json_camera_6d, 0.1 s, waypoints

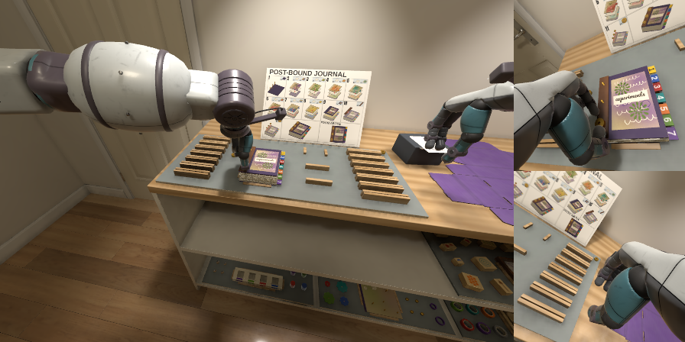R 449 -54 462, 0 79 61, 19 -60 78, 40, tips 22 28 153, 30 88 154, 6 88 154. L -43 -25 600, 2 82 57, 21 55 -81, 11, tips 24 -36 133, 26 -80 135, 9 -54 92. Base. Camera 411, 0 -79 -61
{"right": {"position": [0.449, -0.054, 0.462], "rotation": [-0.982, -0.116, 0.148, 0.188, -0.598, 0.779], "gripper": 0.040, "thumb": [0.022, 0.028, 0.153], "index": [0.030, 0.088, 0.154], "middle": [0.006, 0.088, 0.154]}, "left": {"position": [-0.043, -0.025, 0.600], "rotation": [0.978, -0.136, 0.156, 0.206, 0.550, -0.810], "gripper": 0.011, "thumb": [0.024, -0.036, 0.133], "index": [0.026, -0.080, 0.135], "middle": [0.009, -0.054, 0.092]}, "base": [0.000, 0.000, 0.000]}

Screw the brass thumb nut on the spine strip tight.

{"right": {"position": [0.448, -0.054, 0.463], "rotation": [-0.982, -0.117, 0.147, 0.188, -0.598, 0.779], "gripper": 0.041, "thumb": [0.022, 0.028, 0.153], "index": [0.030, 0.089, 0.154], "middle": [0.006, 0.088, 0.154]}, "left": {"position": [-0.042, -0.022, 0.601], "rotation": [0.746, -0.403, 0.530, 0.666, 0.415, -0.620], "gripper": 0.011, "thumb": [0.024, -0.036, 0.133], "index": [0.026, -0.080, 0.135], "middle": [0.009, -0.054, 0.092]}, "base": [0.000, 0.000, 0.000]}
